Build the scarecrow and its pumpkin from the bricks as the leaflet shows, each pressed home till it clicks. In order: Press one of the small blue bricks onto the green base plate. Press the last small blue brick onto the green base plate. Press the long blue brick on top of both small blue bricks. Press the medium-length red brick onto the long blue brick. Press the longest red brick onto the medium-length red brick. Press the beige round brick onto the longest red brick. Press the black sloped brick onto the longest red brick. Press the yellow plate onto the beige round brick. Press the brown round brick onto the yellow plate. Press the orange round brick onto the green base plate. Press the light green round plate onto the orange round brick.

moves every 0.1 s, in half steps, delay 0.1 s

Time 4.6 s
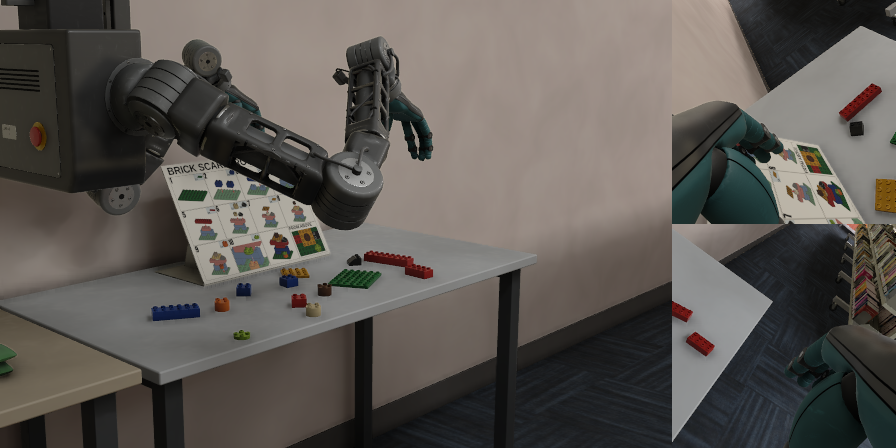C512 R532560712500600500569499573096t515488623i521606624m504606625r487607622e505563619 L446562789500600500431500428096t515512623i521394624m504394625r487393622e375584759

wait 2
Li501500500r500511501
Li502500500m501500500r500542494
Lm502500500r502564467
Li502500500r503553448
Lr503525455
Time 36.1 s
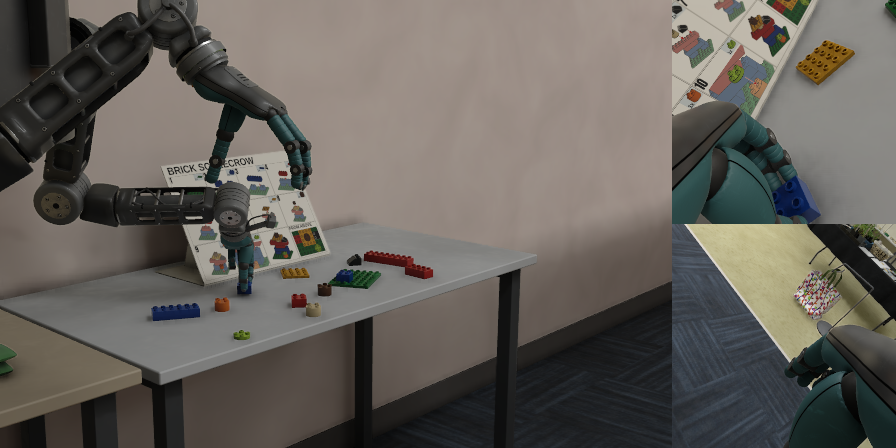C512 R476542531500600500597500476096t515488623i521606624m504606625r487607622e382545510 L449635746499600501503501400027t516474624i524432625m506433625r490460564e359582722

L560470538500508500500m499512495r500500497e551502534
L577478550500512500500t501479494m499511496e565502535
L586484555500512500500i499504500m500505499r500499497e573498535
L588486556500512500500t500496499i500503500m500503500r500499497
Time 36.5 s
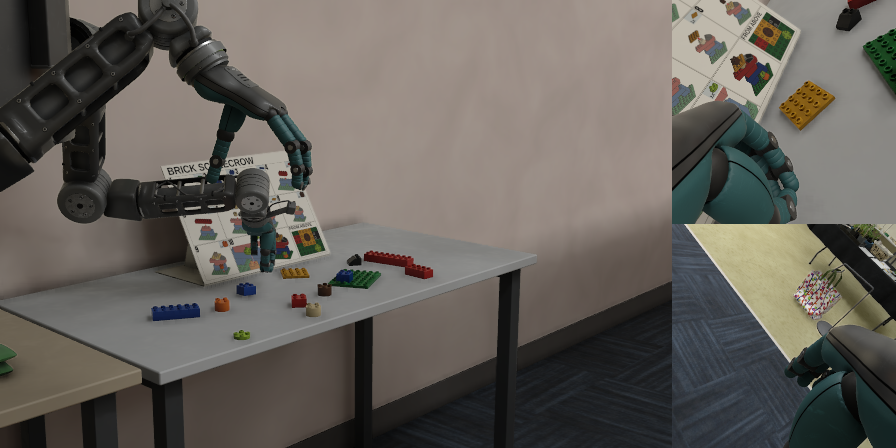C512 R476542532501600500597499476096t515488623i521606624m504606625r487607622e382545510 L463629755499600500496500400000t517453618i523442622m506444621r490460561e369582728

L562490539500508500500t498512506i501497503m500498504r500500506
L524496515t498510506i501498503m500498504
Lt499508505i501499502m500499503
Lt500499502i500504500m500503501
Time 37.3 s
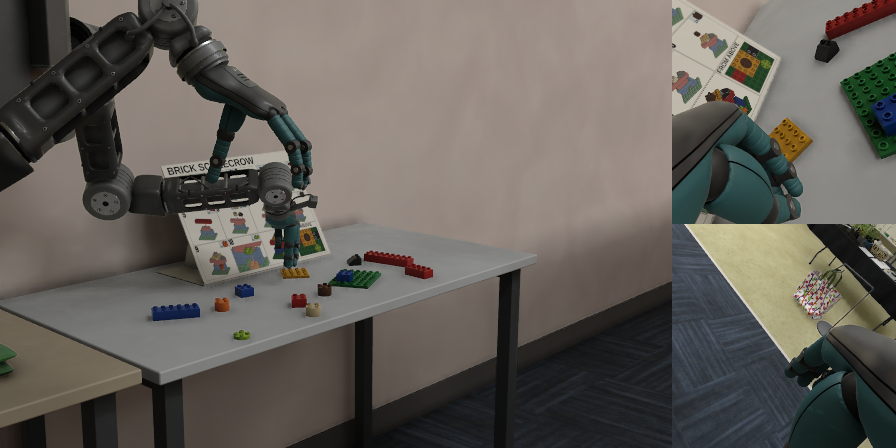C512 R477542532501600500597499476096t515488623i521606624m504606625r487607622e382545510 L473627761499600500492500400000t515459625i524446626m506448626r490459566e380581733

L466496477500476500500t500522500
L459494472500470500500t500513499i500487500m500487500
L459494470500468500500
L459494470500466500500m500496500
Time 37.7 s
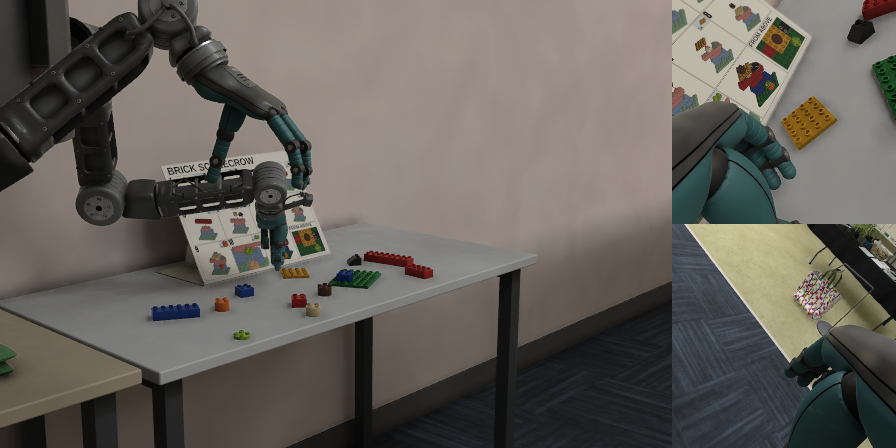C512 R476542532500600500597500476096t515488623i521606624m504606625r487607622e382545510 L466626756499600500510500401040t515481625i524426625m506426626r490459566e378583728

L459496470500466500500t500501500
L459496470500466500500
L459498470500466500500e491508469
L459502470500466502500e492508465
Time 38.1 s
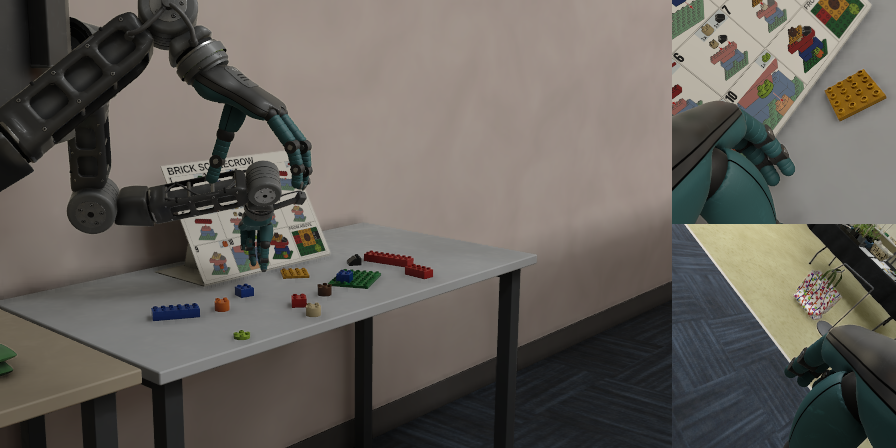C512 R476542532500600500597499476096t515488623i521606624m504606625r487607622e382545510 L456625750500600500535500406044t515483624i524424625m506423626r490459566e375586720

L464508475500468502500e494510454
L473514479500474500500e499512449
L483514487500484500500e501508461
hold
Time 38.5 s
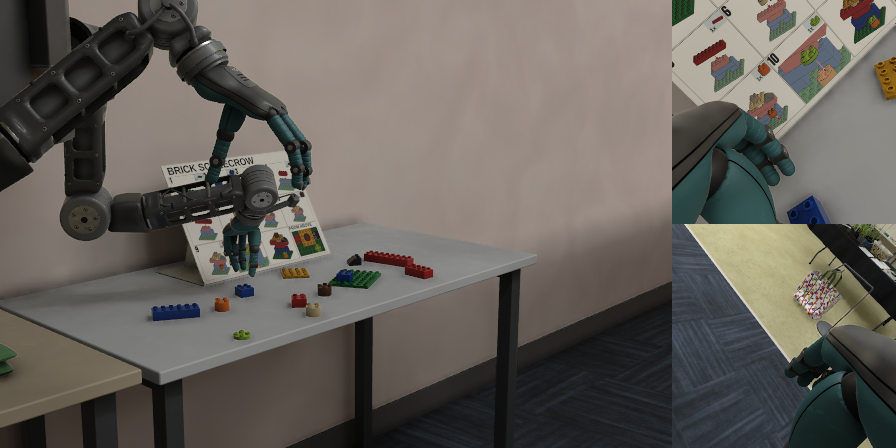C512 R476542531500600500597499476096t515488623i521606624m504606625r487607622e382545510 L449627744500600500555500416044t515483624i524424625m506423626r490459566e374588710

L500502502500498500500
hold
hold
L500516498
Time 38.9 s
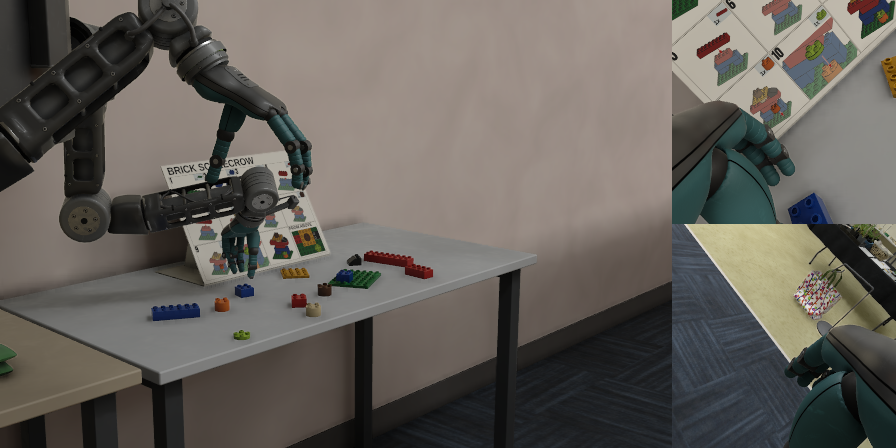C512 R477542532501600500597499476096t515488623i521606624m504606625r487607622e382545510 L449628745500600500556500417044t515483624i524424625m506423626r490459566e374589708

L500532500
L500538500
L502534500t500495500i500505500m500505500
L502522500
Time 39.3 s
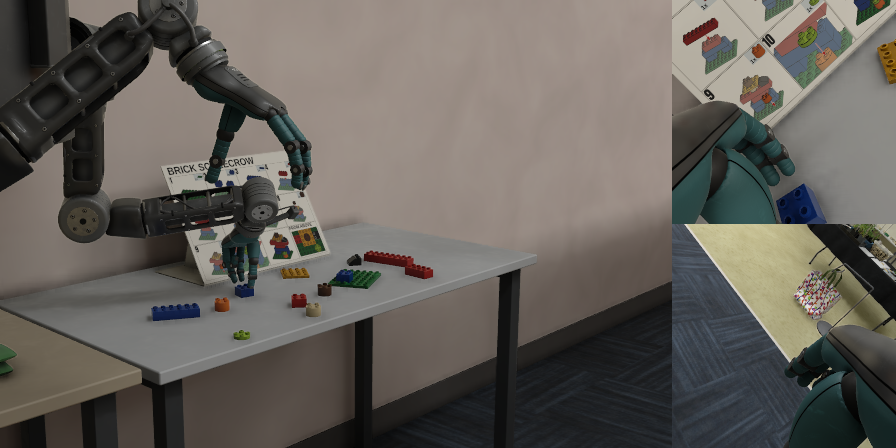C512 R476542532500600500597500476096t515488623i521606624m504606625r487607622e382545510 L449634744499600500556501417044t515483624i524424625m506424626r490459566e374589707

L500512500t500495500i500505500m500505500
Lt500496500i500505500m500506500
L500502500t500496500i500505500m500505500
Lt500496500i500505500m500506500
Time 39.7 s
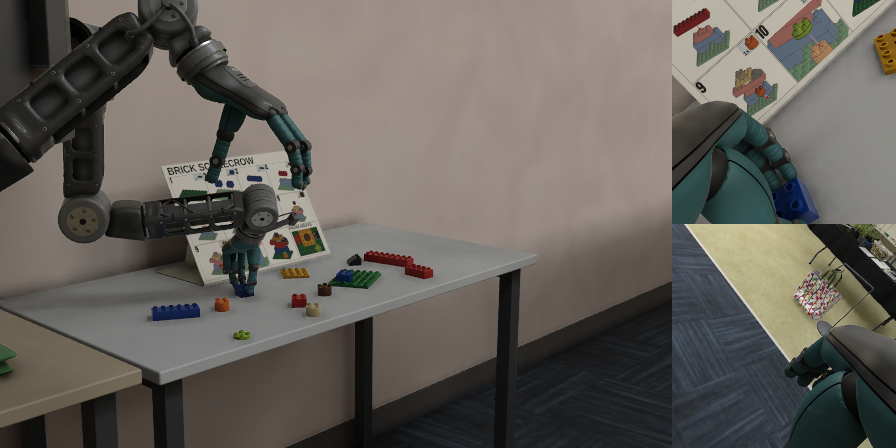C512 R476542532500600500597500476096t515488623i521606624m504606625r487607622e382545510 L449637744499600500556501417031t515477624i524430626m506431626r490459566e374589706

Lt500501500i500506500m500501500
Lt500493498i499504499m500504498r500500499
Lt501483496i499507498m500507497r500500497
L500498500t502475493i498509497m500510496
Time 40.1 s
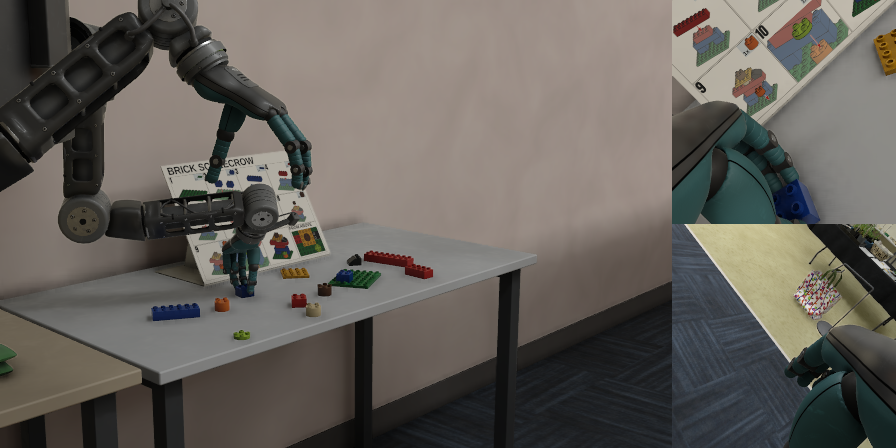C512 R476542532500600500597499476096t515488623i521606624m504606625r487607622e382545510 L449637744499600500556501417028t515477624i524434626m506433625r490459566e374589706

L503484503500502500500r500500497
L512470508500506500500t502477493i499511497m499511496r500500497
L536468523500514500500
L558474540500524502500r500500497e539494547
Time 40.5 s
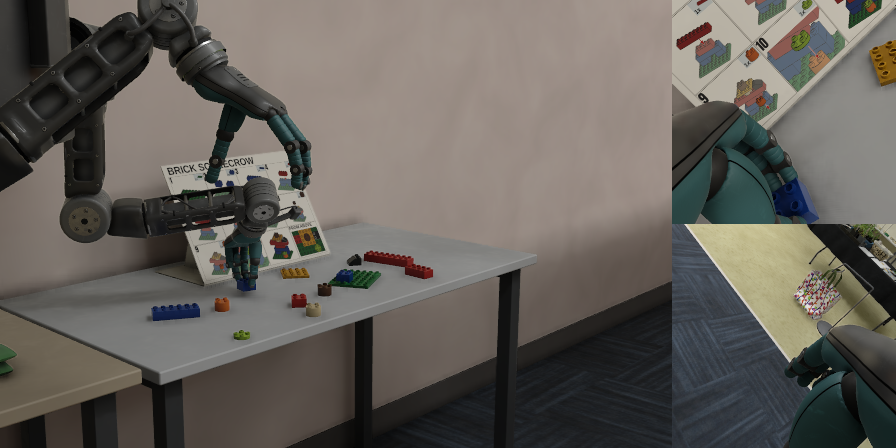C512 R476542531500600500597500476096t515488623i521606624m504606625r487607622e382545510 L451632746500600500553500415026t515475624i524434626m506433625r490459562e375589707

L575478553500530502500e548490557
L585482559500534500500r500499497e553488556
L589486558500536498500e555484551
L589488558500536498500e554480547
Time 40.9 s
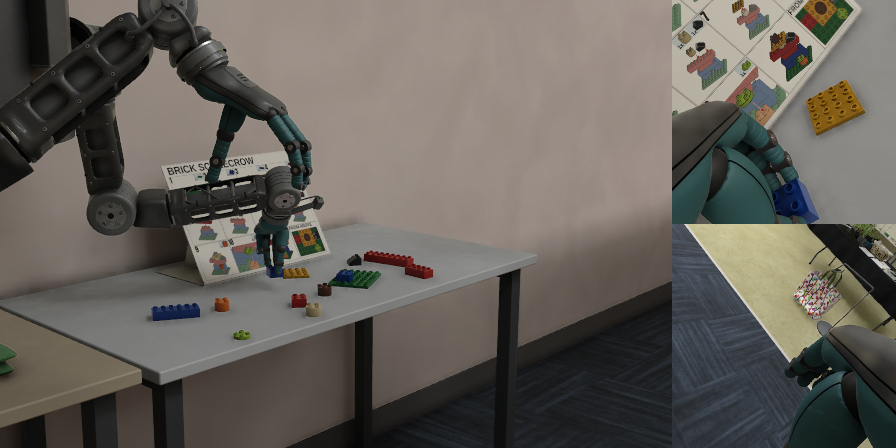C512 R476542532501600500597499476096t515488623i521606624m504606625r487607622e382545510 L468628757499600500532501405026t515475624i524434626m506433625r490459558e385587718

L589488558500534500500r500499498e555478545
L587488558502534500500e557476543
L589488558502536498500e554472541
L587490558500536498500
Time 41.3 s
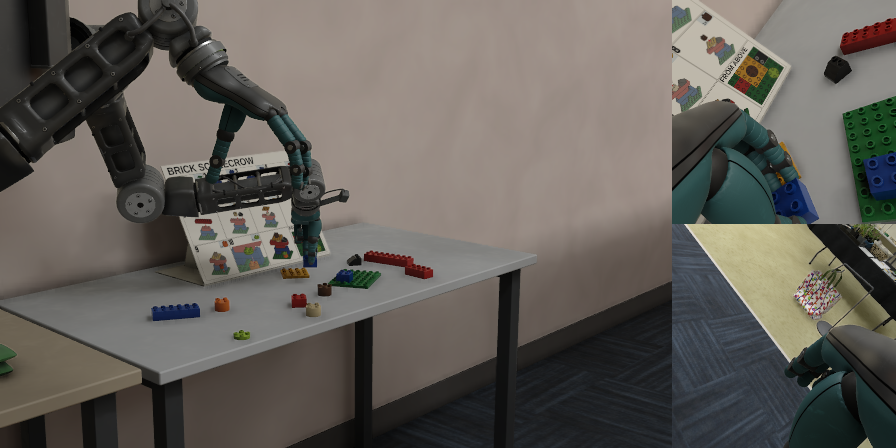C512 R476542532501600500597499476096t515488623i521606624m504606625r487607622e382545510 L487626770498600501506501400026t515475624i524434626m506433625r490458556e398582728

L585496559500534498500
L582506553500532498500
L564522541500528498500
L543536527502522498500
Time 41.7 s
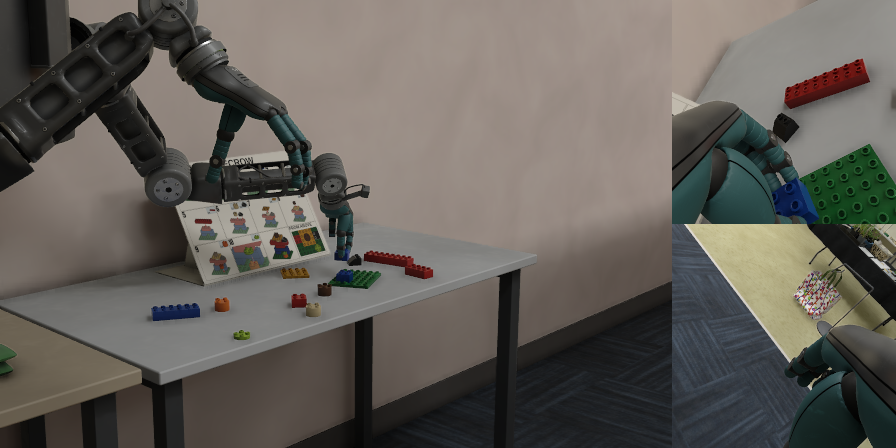C512 R477542532501600500597499476096t515488623i521606624m504606625r487607622e382545510 L506626782499600500481500402026t515475624i524434626m506433625r490458556e411575735

L519538512502514498500
L507532503500508500500
L502520498500504500500
hold
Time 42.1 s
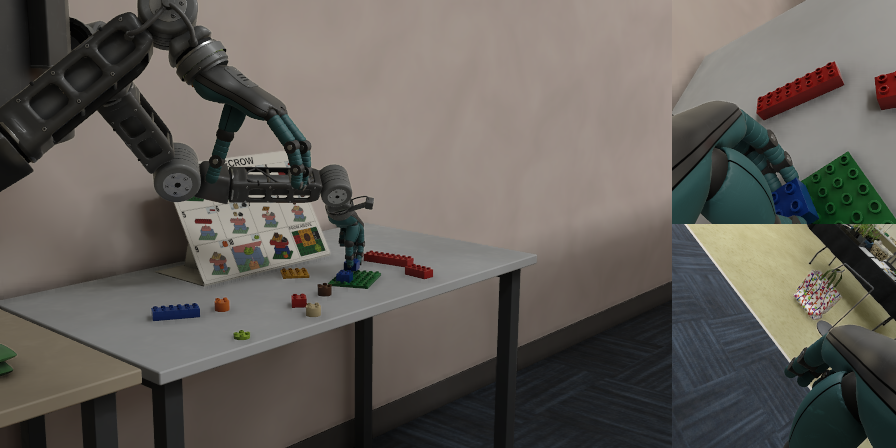C512 R476542531500600500597500476096t515488623i521606624m504606625r487607622e382545510 L510633785499600501472500404026t515475624i524434626m506433625r490458556e416572736

hold
L498500500
hold
L500502500499500496500
L498506500499500494500
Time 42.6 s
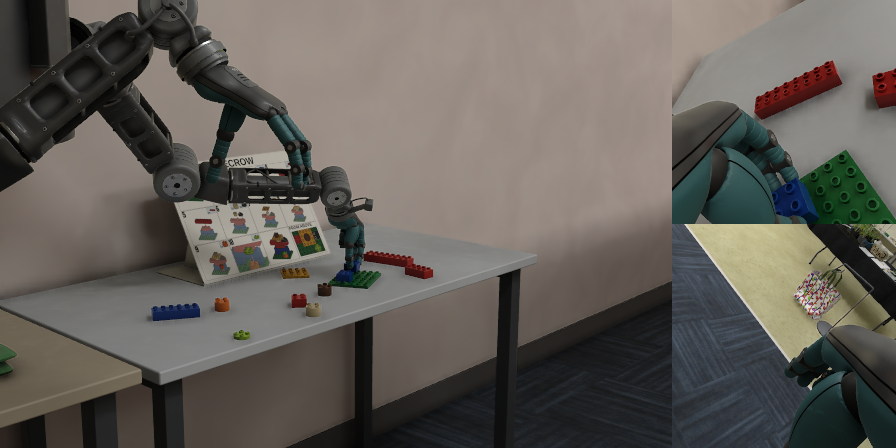C512 R476542532501600500597499476096t515488623i521606624m504606625r487607622e382545510 L510633785499600501472501404026t515475624i524434626m506433625r490458556e415572736

L498506498
L500504498
L502502500
L500504500i498512496r500499500
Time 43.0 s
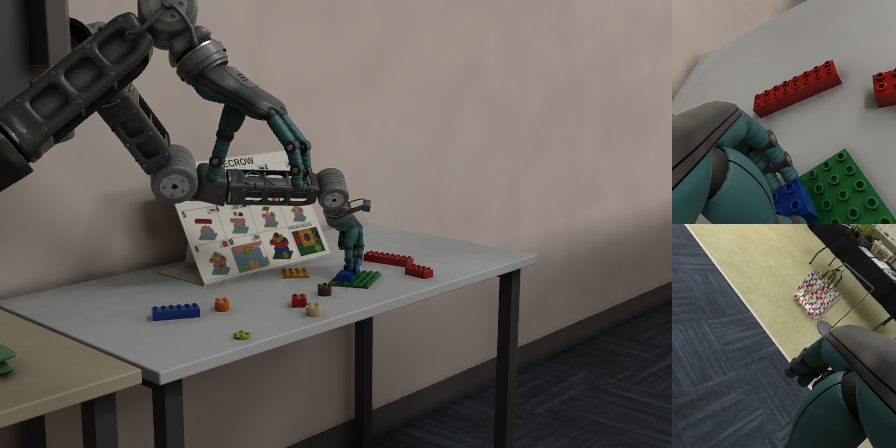C512 R476542532500600500597500476096t515488623i521606624m504606625r487607622e382545510 L510634785502600500472501404026t515475624i524434626m506433625r490458556e414573736

L500504500
L500504500
hold
hold
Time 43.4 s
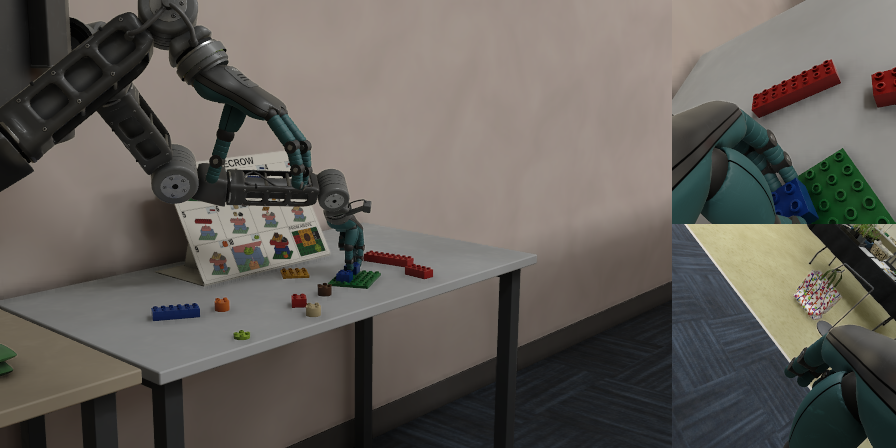C512 R477542532501600500597499476096t515488623i521606624m504606625r487607622e382545510 L510634785502600500472501404026t515475624i523434625m506434625r490457556e414573735

L498506498t503473491i499514496m500512496
L498512498t504470489i498515495m500514495
L495514497t504469489i498516495
L495518495
L493522495
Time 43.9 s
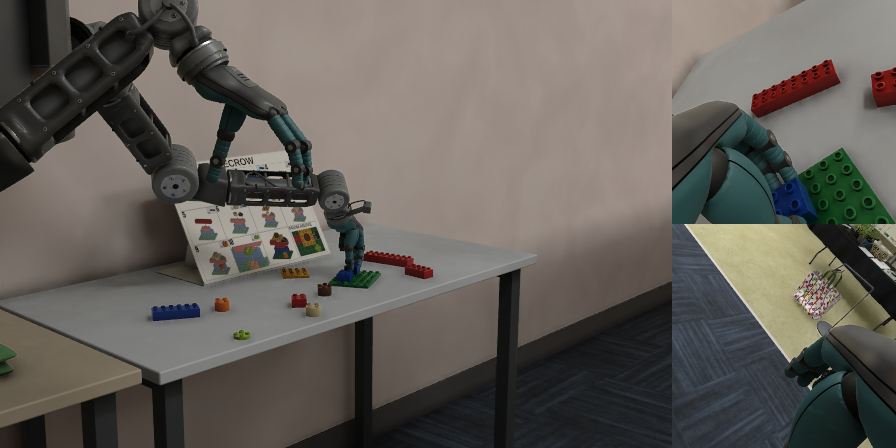C512 R477542532501600500597499476096t515488623i521606624m504606625r487607622e382545510 L510635785502600500472501404026t515474624i523434625m506434625r490457556e414573735

L493520495
hold
hold
L495510497t502484496i499508498m500507498
L498502498t500499500i500501500m500501500
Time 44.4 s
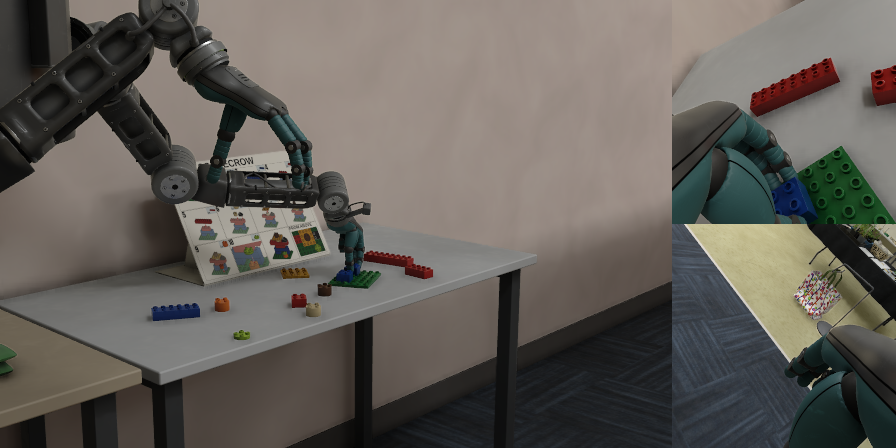C512 R477542532501600500597499476096t515488623i521606624m504606625r487607622e382545510 L510636785503600501472501404026t515474624i523434625m506434625r490457556e414573735

L498500498t500502500i500498500m500498500
L500500498t500504500i500496500m500496500
Lt500508500i500491500m500491500r500501502
Li500491500m500491500r500502506
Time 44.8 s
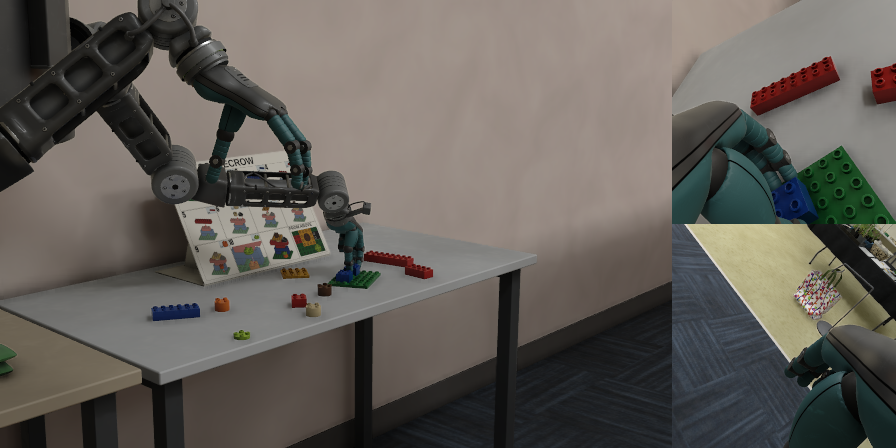C512 R476542531500600500597500476096t515488623i521606624m504606625r487607622e382545510 L509636784502600500472501404032t515478624i523430625m506430625r490457556e414573735

Lt500504500i500495500m500494500r500503507
Lm500499500r500502506
L500498500r500501504
Lr500500503e497486523
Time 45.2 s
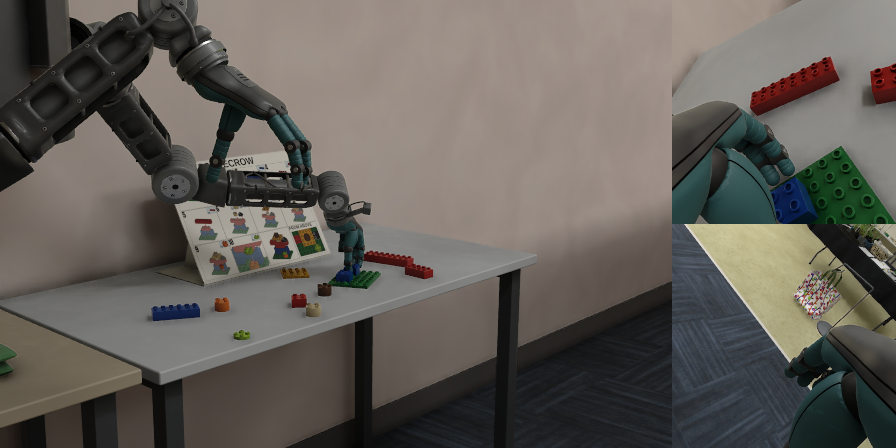C512 R476542532501600500597499476096t515488623i521606624m504606625r487607622e382545510 L510635784502600500472501404045t515483624i523424625m506423625r490460564e415573735

Le495476540
Le495472544
Le497472540
Le500470539
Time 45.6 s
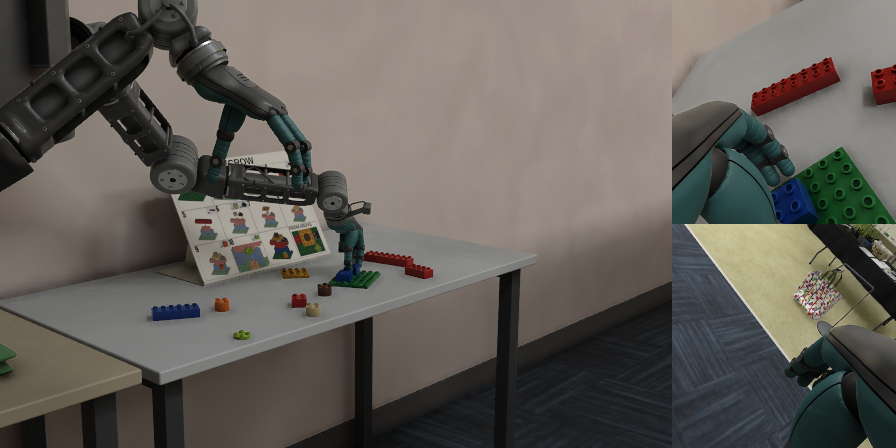C512 R476542532500600500597500476096t515488623i521606624m504606625r487607622e382545510 L510635785502600501472501404044t515483624i523424625m506424625r490460566e414569742

L500502500e502468536
L498502500498500500500e504466534
Le507464531
Le508464527
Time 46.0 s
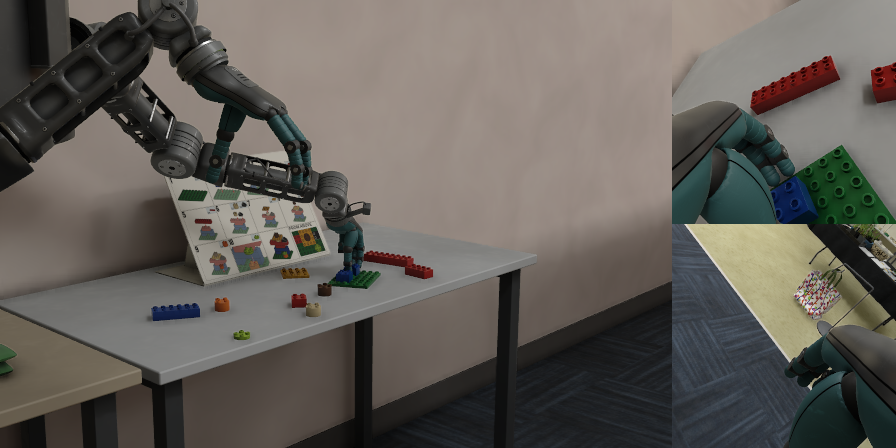C512 R476542532500600500597500476096t515488623i521606624m504606625r487607622e382545510 L510635784502600500472501404044t515483624i523424625m506424625r490460566e414562750

Le510466525
L500500500e511466522
Le513466520
Le514466517
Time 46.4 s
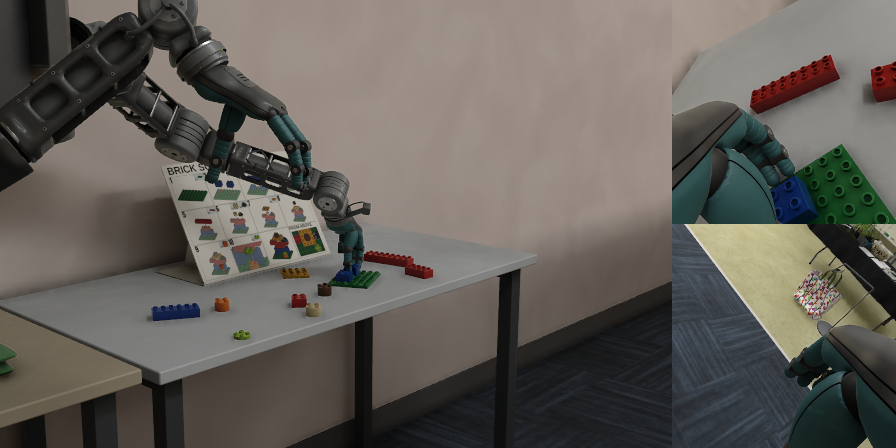C512 R476542532500600500597500476096t515488623i521606624m504606625r487607622e382545510 L510635784502600500472501404044t515483624i523424625m506424625r490460566e416554755

L498490500
L498474500e498474519
L482466485500496502500
L460468466501492504500
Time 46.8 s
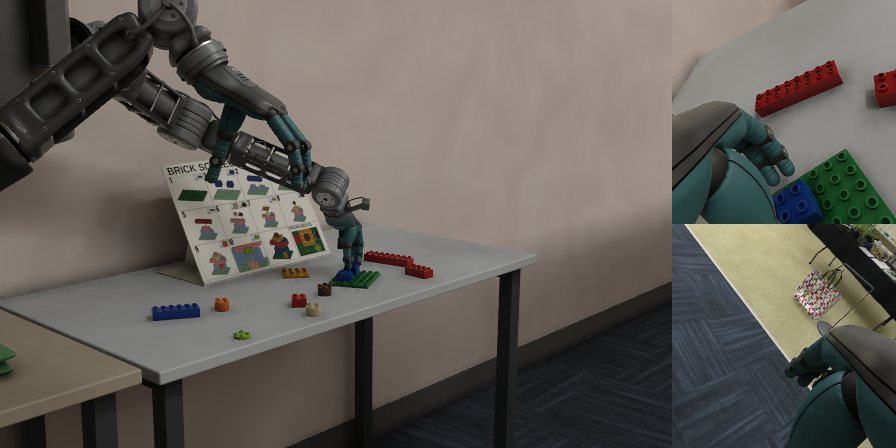C512 R476542531500600500597500476096t515488623i521606624m504606625r487607622e382545510 L509632784502600500472501404044t515483624i523424625m506424625r490460566e417548759

L439480446499490506500
L426488437499488506500
L423494431502486508500
L421496432502486508500
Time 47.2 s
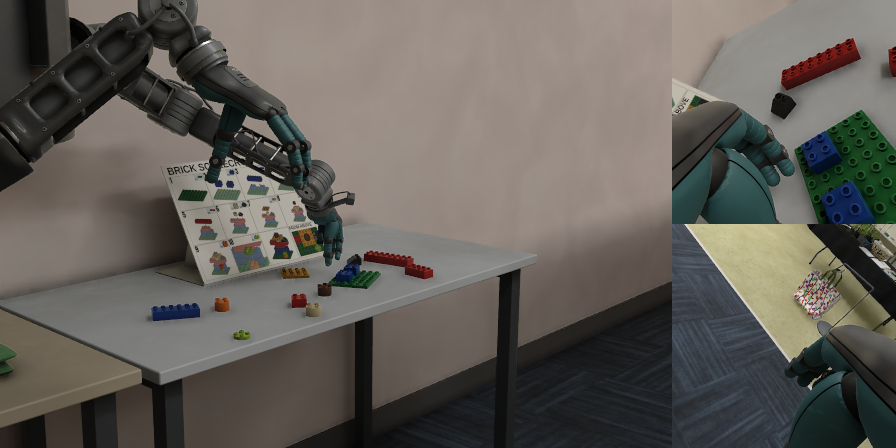C512 R476542532500600500597500476096t515488623i521606624m504606625r487607622e382545510 L495627772499600501480501402044t515483624i523424625m506424625r490460566e411541766

L421498430499486506500
L421498432499486506500
L423496431500486508500
L423496429500484508500e495496503
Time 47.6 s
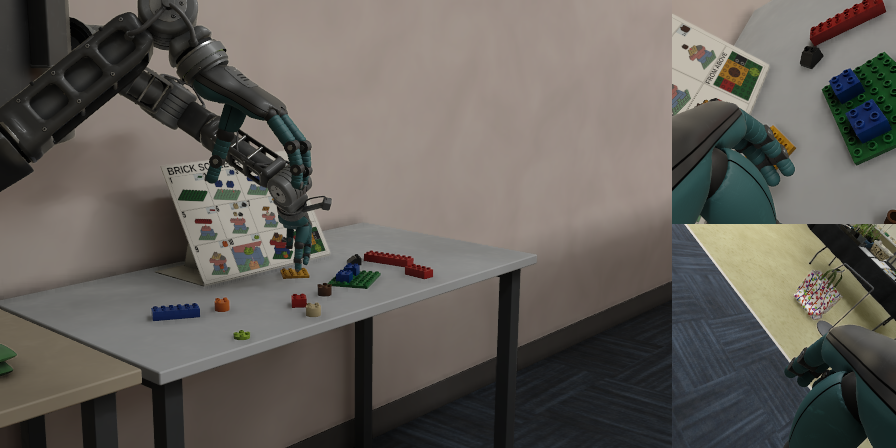C512 R476542532500600500597500476096t515488623i521606624m504606625r487607622e382545510 L478627757494600501490501400044t515483624i523424625m506424625r490460566e407537769

L421498430500484508500
L421498432500486508500
L421498432497486507500
L423498431497486507500
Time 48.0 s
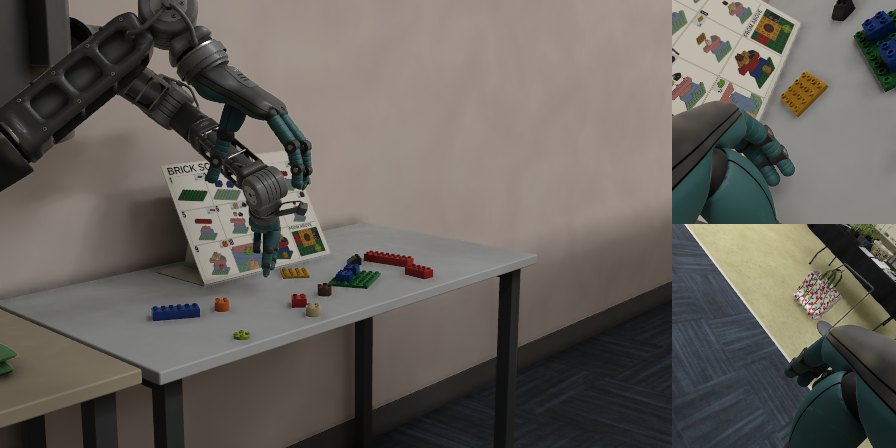C512 R476542532500600500597500476096t515488623i521606624m504606625r487607622e382545510 L461626742489599500501500400044t515483624i523424625m506424625r490460566e405537769

L423498431500486508500
L423498429500486508500
L423498429499486506500
L421498432499486506500
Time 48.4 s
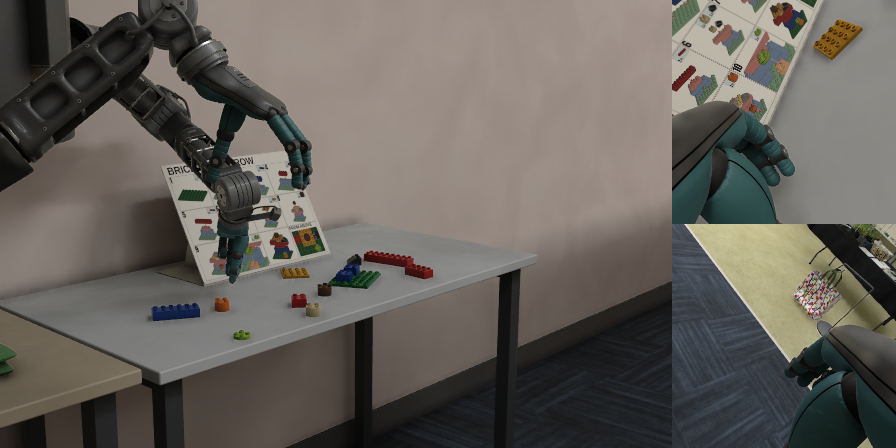C512 R476542531500600500597500476096t515488623i521606624m504606625r487607622e382545510 L443625727485599498512500401044t515483624i523424625m506424625r490460566e402543768

L422498433497486507500e488536482
L424500435497486507500e509520486
L434502441499488506500e524512487
L444506451497490507500e513514487
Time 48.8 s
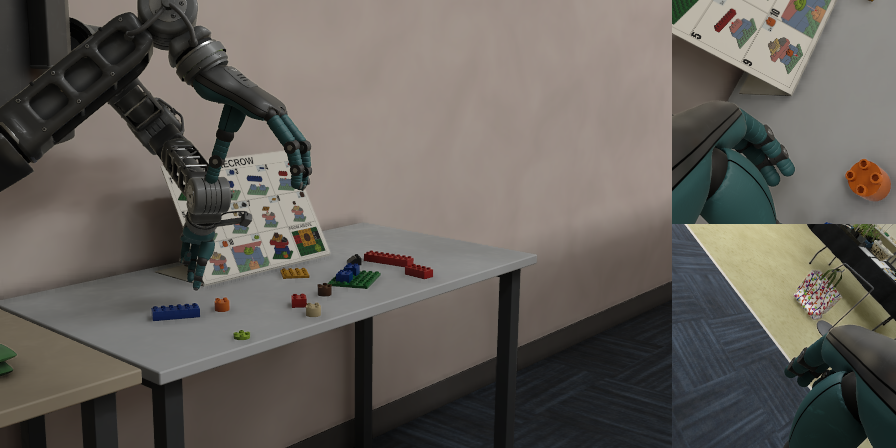C512 R476542532500600500597500476096t515488623i521606624m504606625r487607622e382545510 L426625712481598496522500403044t515483624i523424625m506424625r490460566e400550764

L462508469
L483506489497496503500
L498502498498498500500
hold
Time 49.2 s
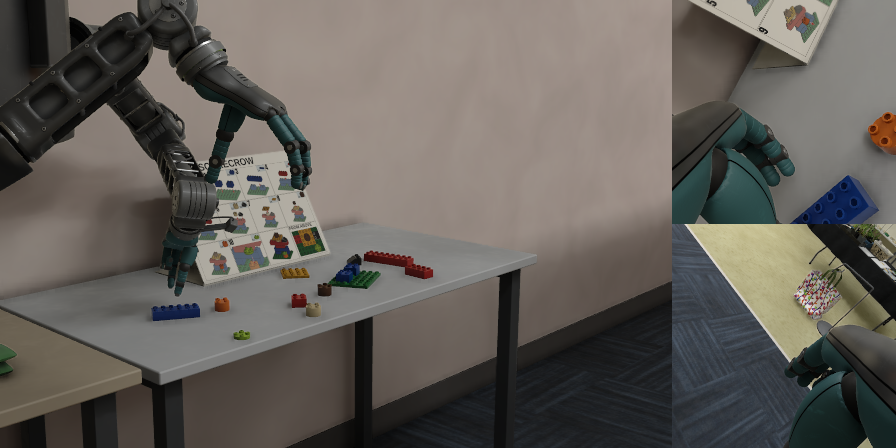C512 R476542531500600500597500476096t515488623i521606624m504606625r487607622e382545510 L419626707479597493527499404044t515483624i523424625m506424625r490460566e401553762

hold
L500502500500500502500
L499504496498500509500e509504496
L498508490498498517500e519506492
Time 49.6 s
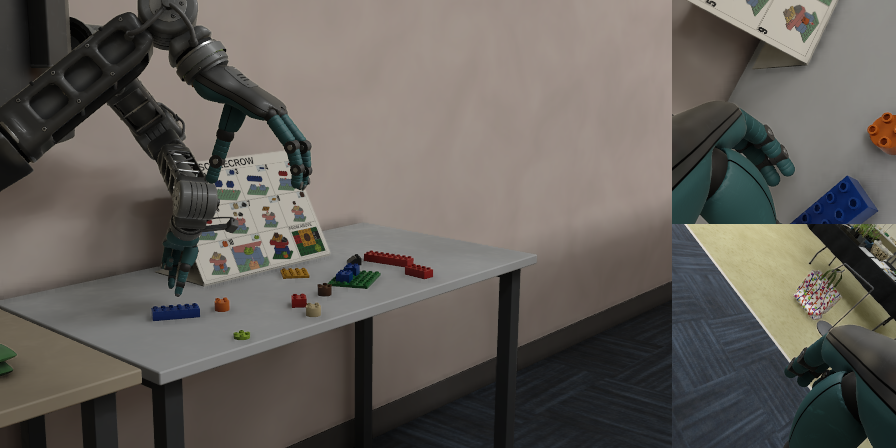C512 R476542532500600500597500476096t515488623i521606624m504606625r487607622e382545510 L419627706477597493526499404044t515483624i523424625m506424625r490460566e401553762

L500510490495498524500e524506488
L502512491494498526500e524504488
L501508496e515502493
L500502498499500504500
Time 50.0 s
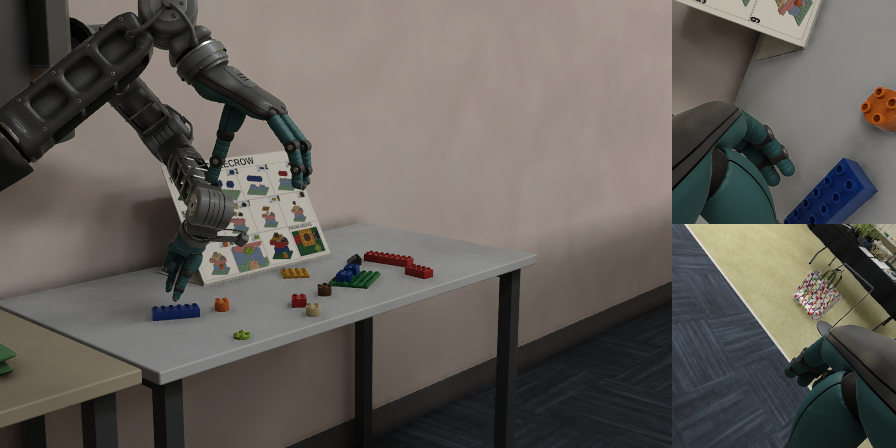C512 R476542532500600500597499476096t515488623i521606624m504606625r487607622e382545510 L419629704462592489528500404044t515483624i523424625m506424625r490460566e406554760

hold
hold
L502516500
L500532500500498502500
